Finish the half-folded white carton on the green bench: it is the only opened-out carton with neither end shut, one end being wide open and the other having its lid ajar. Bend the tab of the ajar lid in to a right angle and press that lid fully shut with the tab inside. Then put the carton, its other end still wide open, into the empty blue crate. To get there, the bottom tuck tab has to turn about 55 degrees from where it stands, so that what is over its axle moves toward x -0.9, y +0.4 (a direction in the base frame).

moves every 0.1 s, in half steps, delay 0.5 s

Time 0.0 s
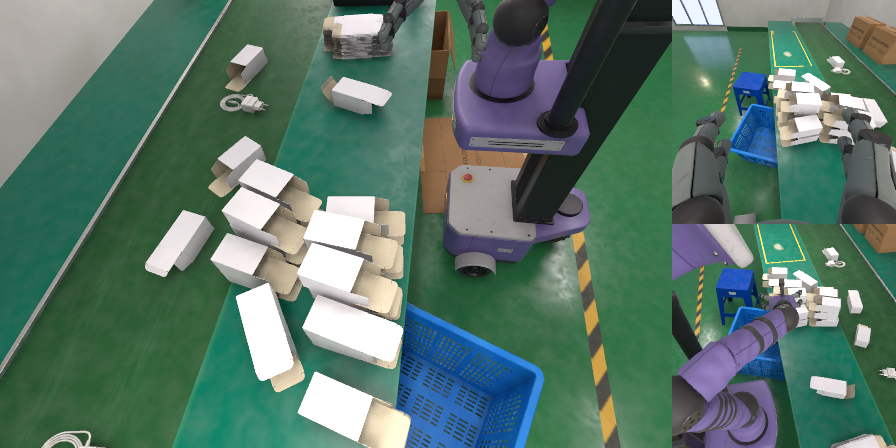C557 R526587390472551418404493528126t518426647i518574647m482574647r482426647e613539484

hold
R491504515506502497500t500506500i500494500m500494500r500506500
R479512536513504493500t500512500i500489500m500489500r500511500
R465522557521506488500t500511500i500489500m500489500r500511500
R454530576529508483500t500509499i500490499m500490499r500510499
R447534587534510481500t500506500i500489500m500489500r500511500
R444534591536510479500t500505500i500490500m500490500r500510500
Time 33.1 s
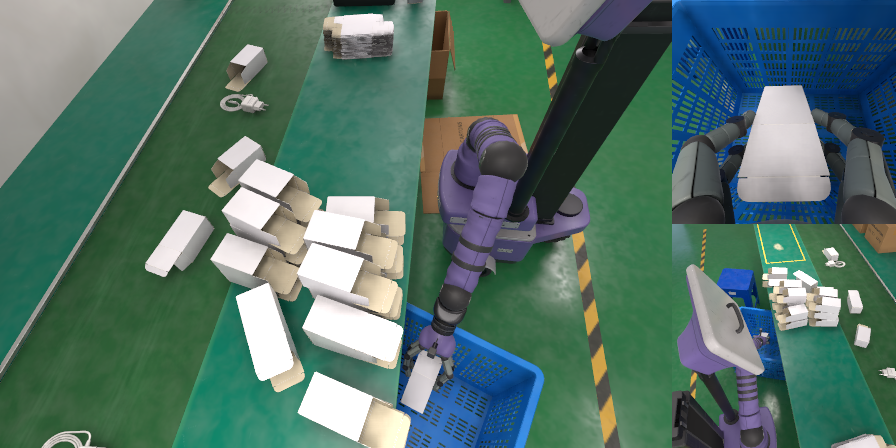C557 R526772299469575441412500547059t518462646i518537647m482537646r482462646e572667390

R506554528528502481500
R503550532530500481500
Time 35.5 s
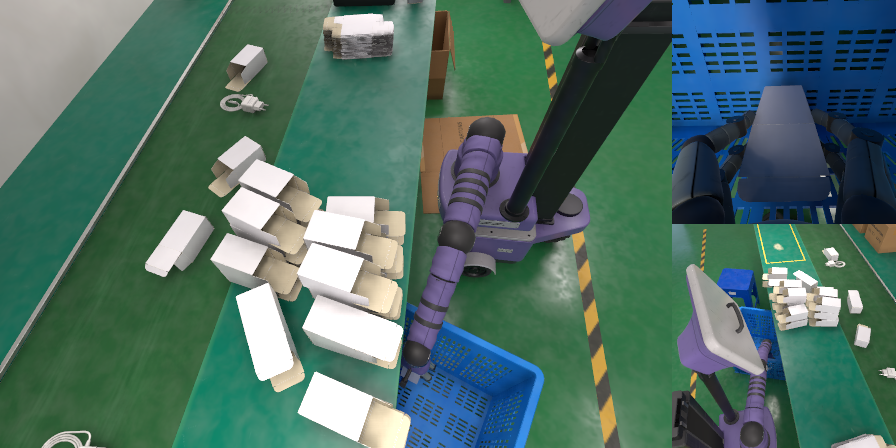C557 R525830318503600506414500550059t518462646i518537647m482537646r482462646e555726379

R500510504
R502510504
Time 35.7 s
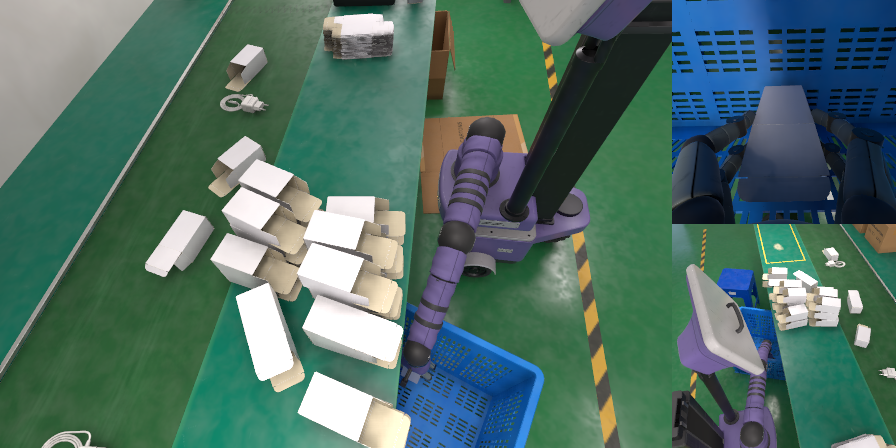C557 R525831318503600506414500550059t518462646i518537647m482537646r482462646e555727379

R502510504
R500506504
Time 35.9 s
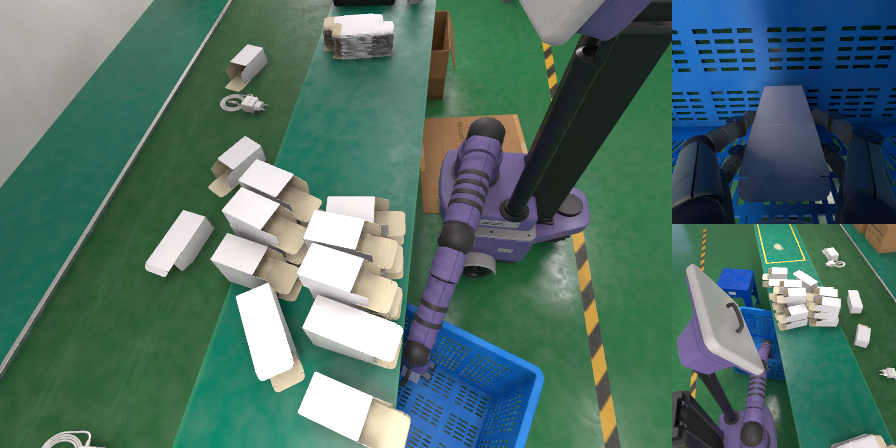C557 R525833319503600506414500550059t518462646i518537647m482537646r482462646e555727379

R500502502
hold
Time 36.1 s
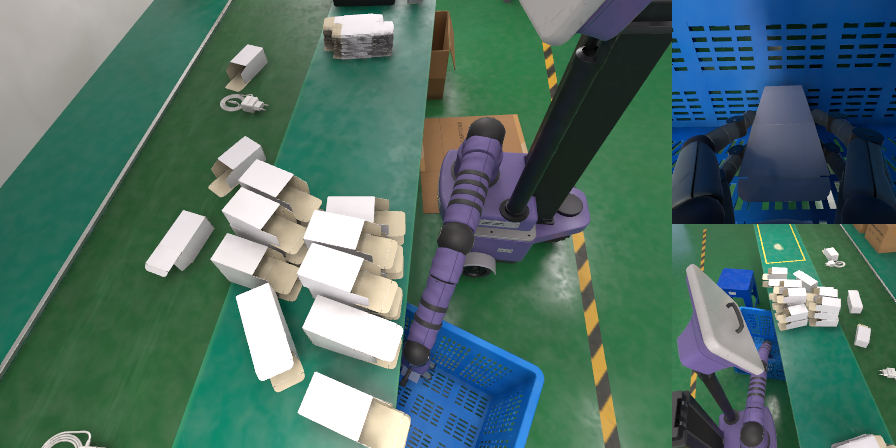C557 R525834319504600507414500550059t518462646i518537647m482537646r482462646e554730380

hold
Rt500502500i500497500m500497500r500503500
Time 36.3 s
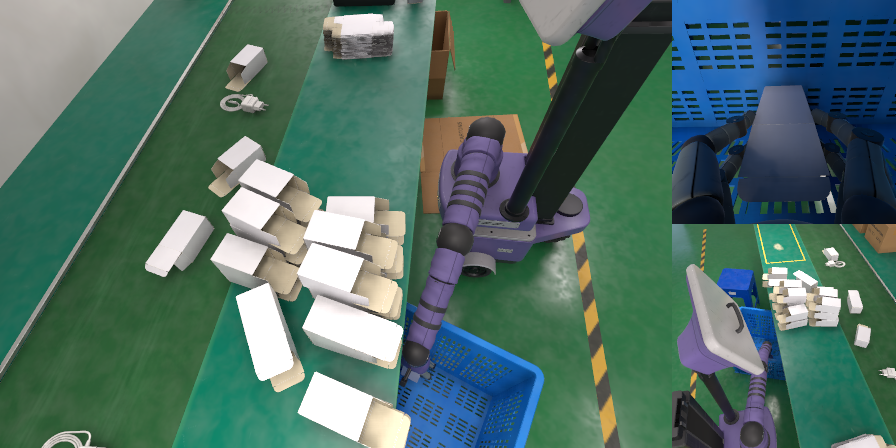C557 R526835320504600507414500550059t518462646i518537647m482537646r482462646e554730380

R498498498t500501500i500499500m500499500r500501500
R498498496t500499500i500501500m500501500r500499500
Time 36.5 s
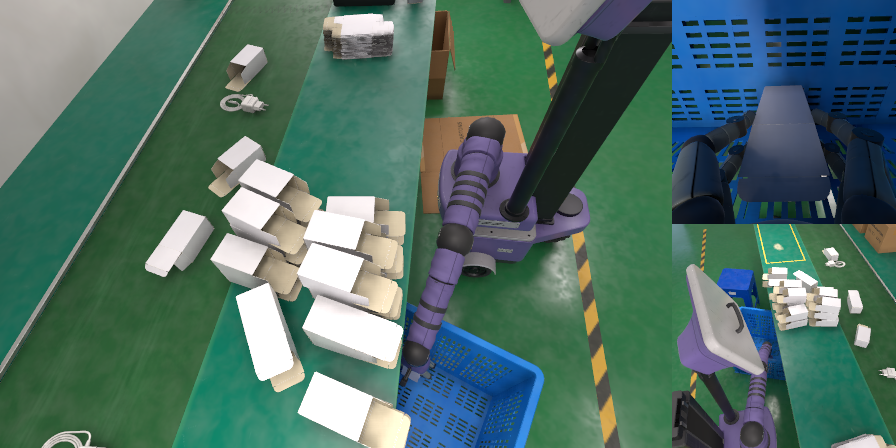C557 R526836320504600507414500550059t518462646i518537647m482537646r482462646e554730380

Rt500498500i500502500m500502500r500498500
R500498498t500497500i500502500m500502500r500498500
R498496498t500497500i500503500m500503500r500497500
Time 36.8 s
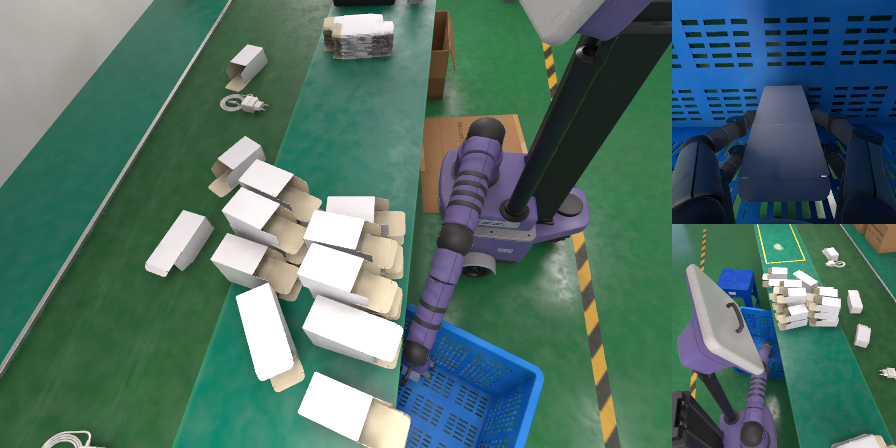C557 R526836320504600507414500550059t518462646i518538647m482538646r482462646e554730380

R498486496498500502500t500492500i500508500m500508500r500492500
R495472492496500502500t500488500i500513500m500513500r500487500
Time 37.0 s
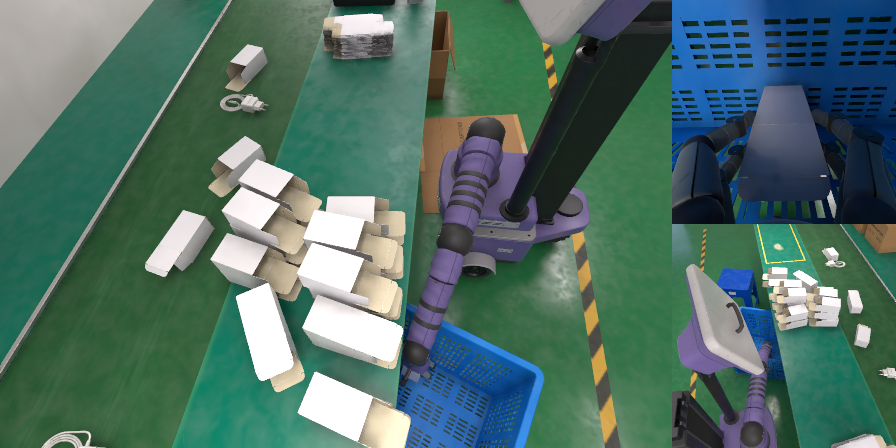C557 R526836320504600507413500550060t518462647i518538647m482538646r482462646e554730380

R493452487494500503500t500485500i500516500m500516500r500485500
R491436485492500505500t500490500m500511500
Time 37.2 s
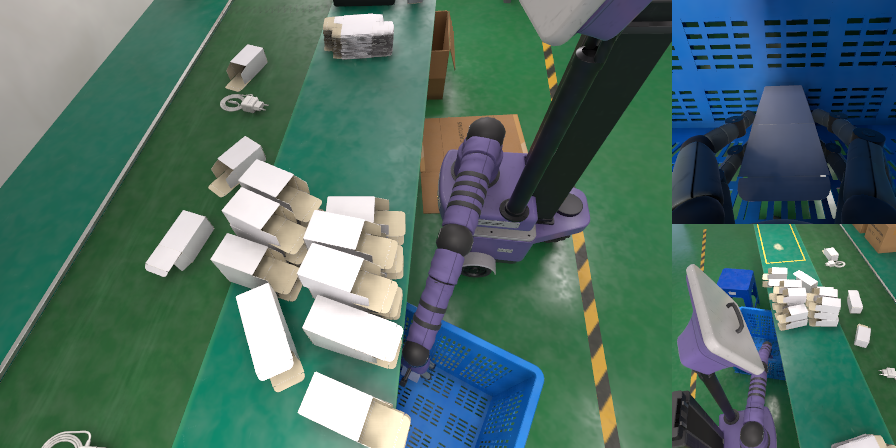C557 R526836319504600507414500550064t518460647i518540647m482539646r482460646e554731380

R490416479489500507500
R490408475485500509500
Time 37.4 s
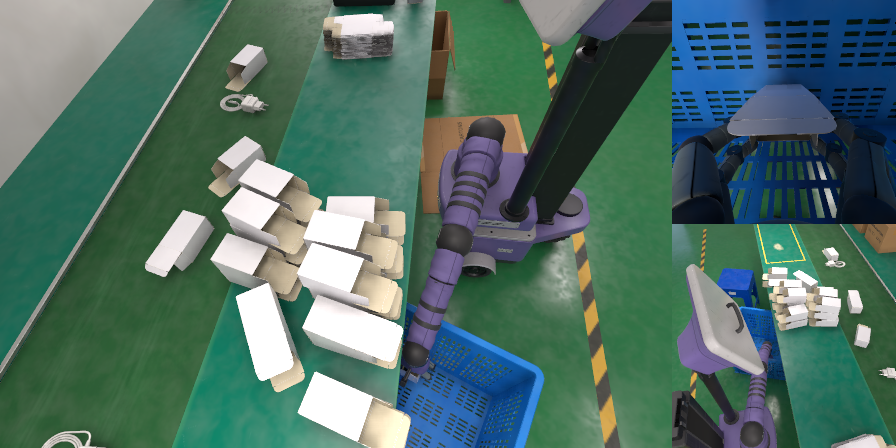C557 R525836319504600507414500550067t518458647i518541647m482541646r482459646e554731380

R493408470477500514500
R497416468473500516500
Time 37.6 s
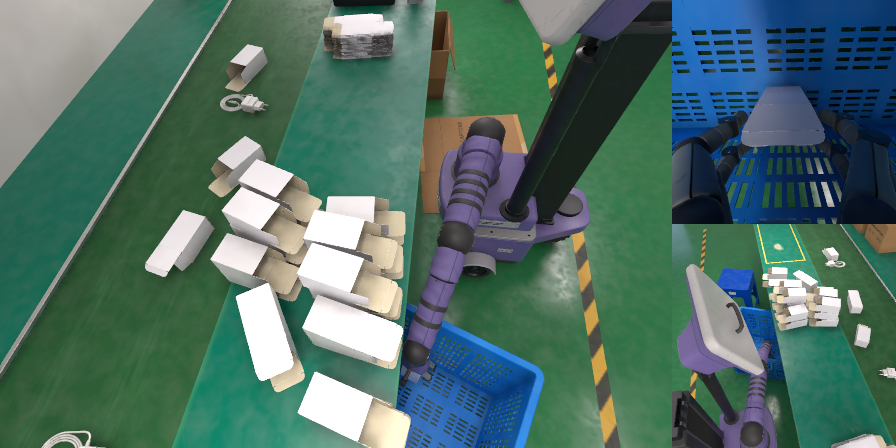C557 R524830318503600504414500550089t518447647i518552647m482552647r482448647e554724379

R499424470469500517500
R501430470469498517500
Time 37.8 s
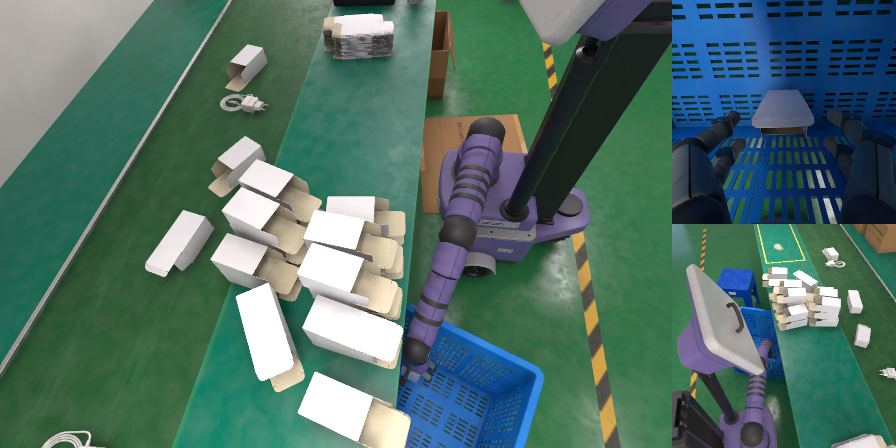C557 R523821315500600500414500550099t518442647i518558647m482557647r482443646e555715379

R504430472470498519500
R506430473470500519500
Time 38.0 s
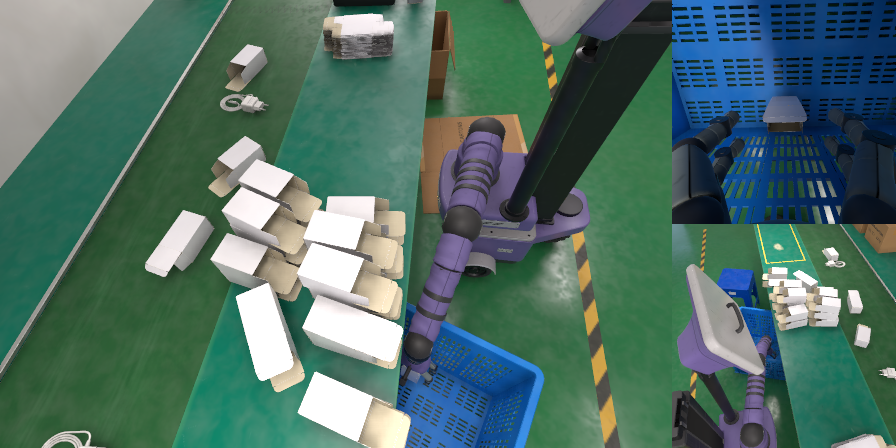C557 R522813313497600494414500550100t518442647i518558647m482557647r482443646e556709379

R510424479468500519500
R513414489467498517500
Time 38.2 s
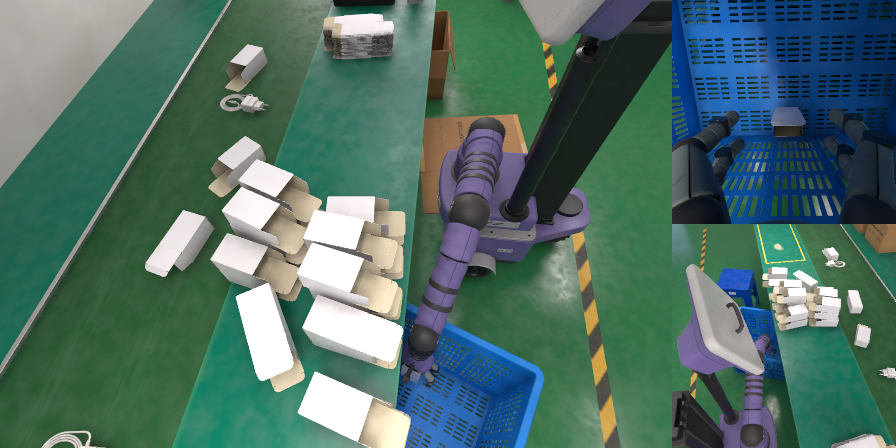C557 R522804309490598483414500550100t518442647i518558647m482557647r482443646e558698380

R516406497469496517500
R518406500471496517500
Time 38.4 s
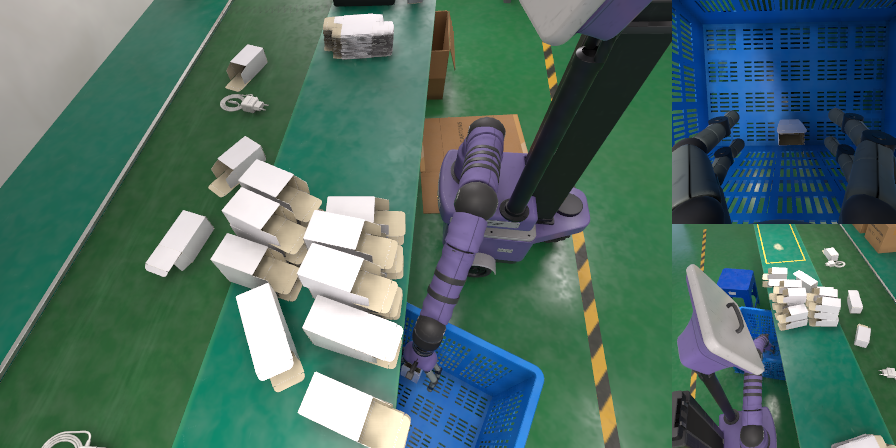C557 R522797305484595472413500550100t518442647i518558647m482557647r482443646e561689382

R516422503477498514500
R510444503483498510500
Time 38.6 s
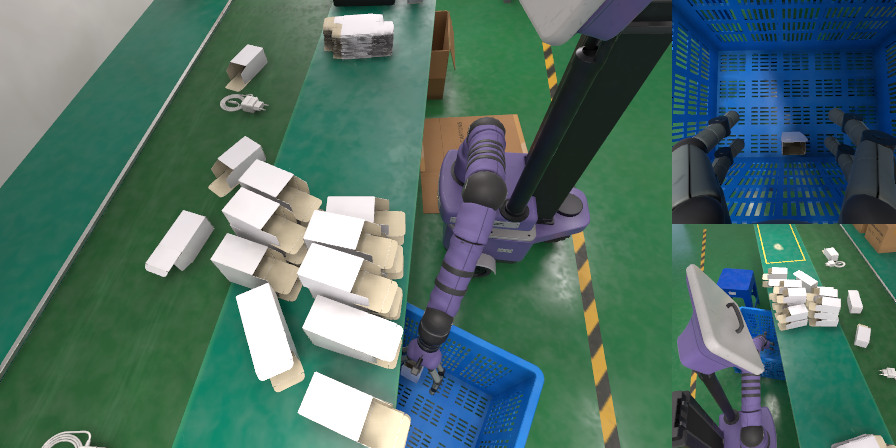C557 R523786302476587458413500549100t518442647i518558647m482557647r482443646e567678385

R504472502490498505500
hold
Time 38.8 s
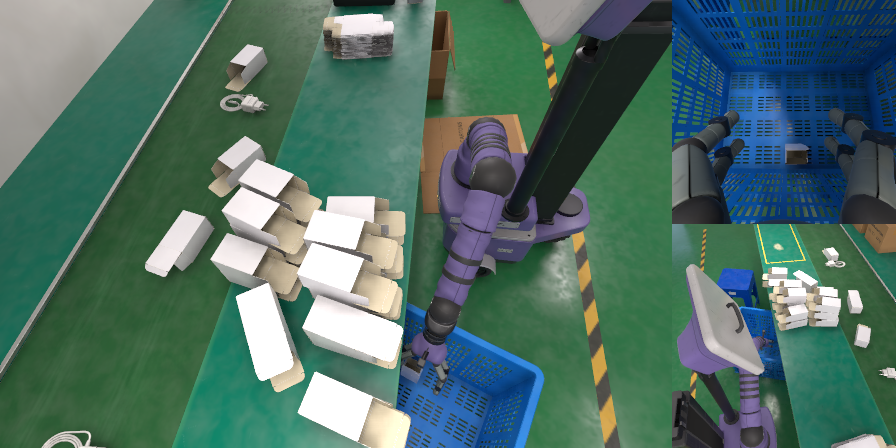C557 R524778301472582450413500549100t518442647i518558647m482557647r482443646e568673387

hold
hold
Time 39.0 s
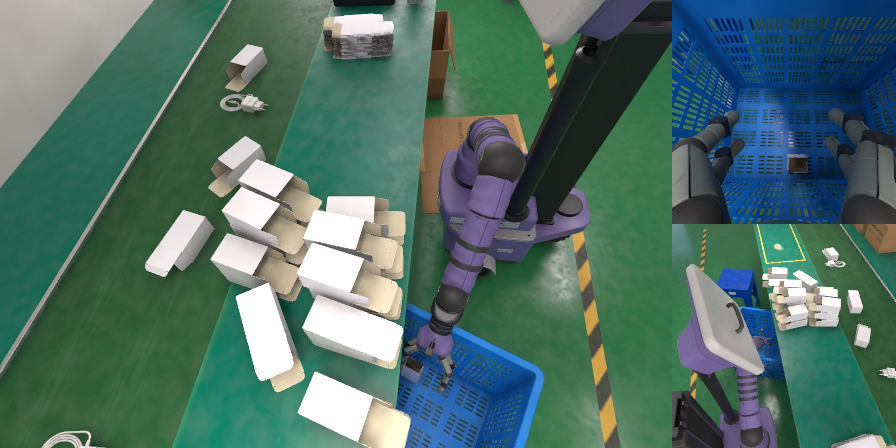C557 R526768301468574441412500547100t518442647i518558647m482557647r482443646e572665391

hold
hold
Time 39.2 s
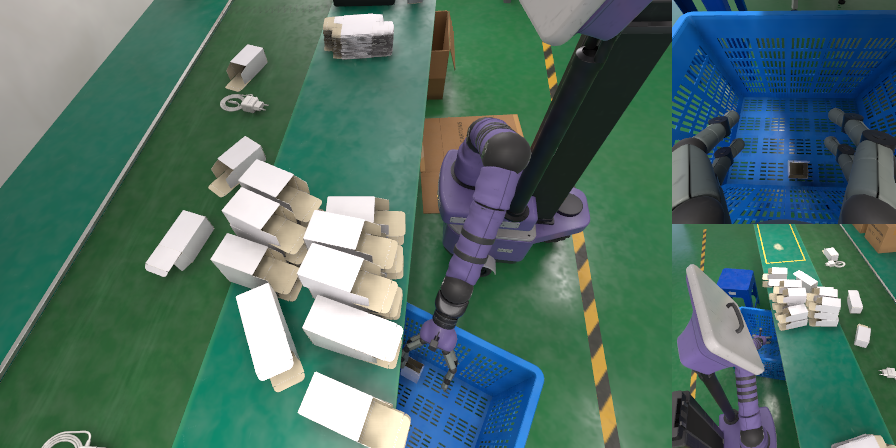C557 R527763301467570437412500547100t518442647i518558647m482557647r482443646e574661394

hold
hold
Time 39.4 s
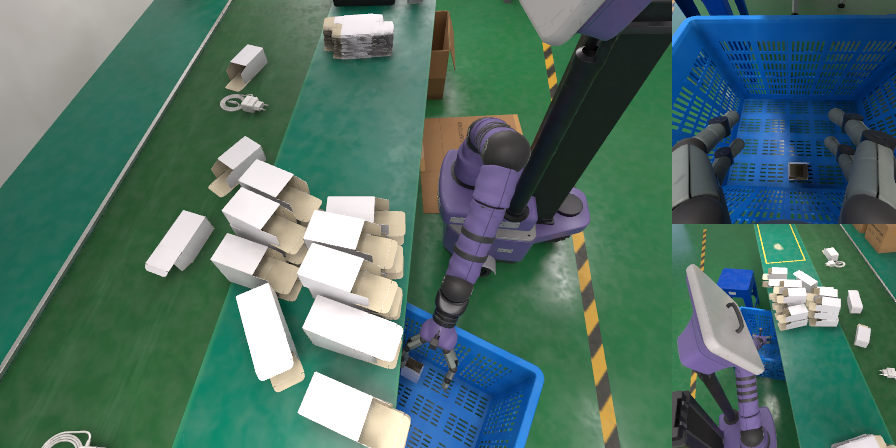C557 R527763301467569436411500547100t518442647i518558647m482557647r482443646e574661394

hold
hold
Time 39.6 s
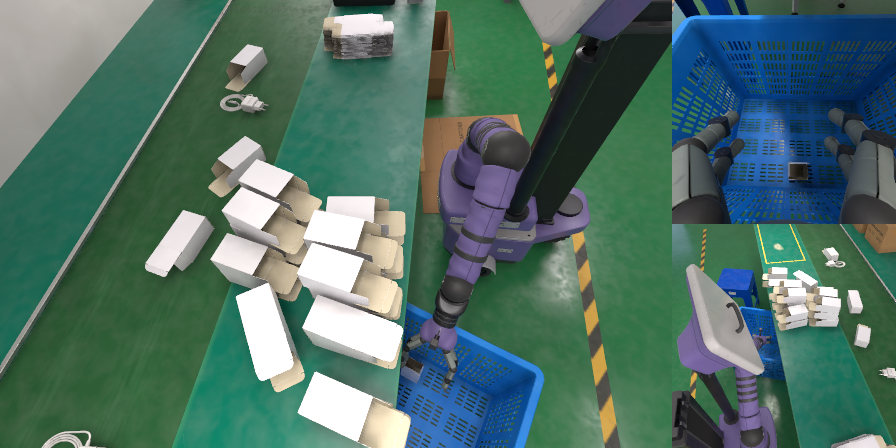C557 R527763301467570436411500547100t518442647i518558647m482557647r482443646e574661394

hold
hold
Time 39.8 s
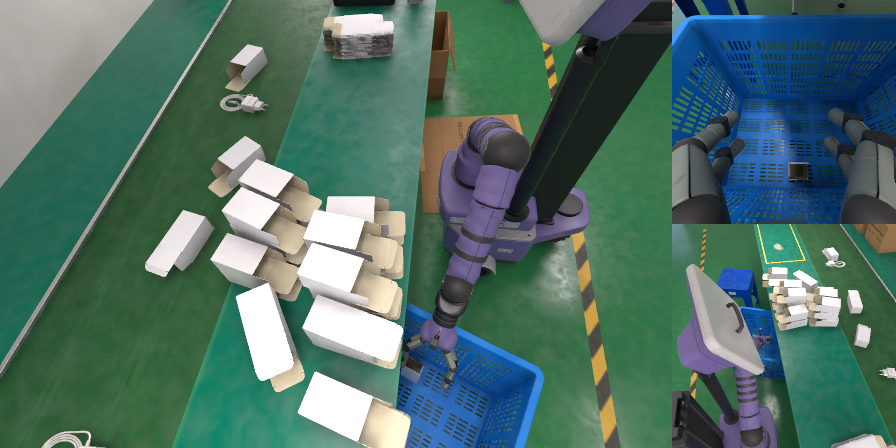C557 R527763301467570436411500547100t518442647i518558647m482557647r482443646e574661394

hold
hold
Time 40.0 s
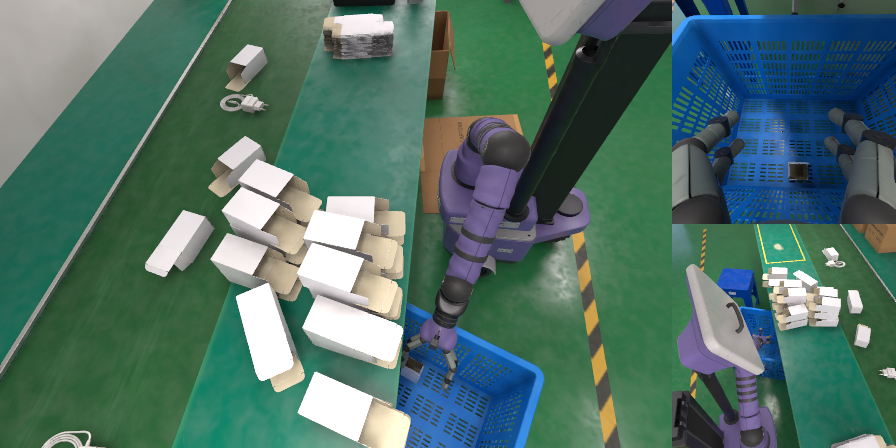C557 R527763301467570436411500547100t518442647i518558647m482557647r482443646e574661394

done
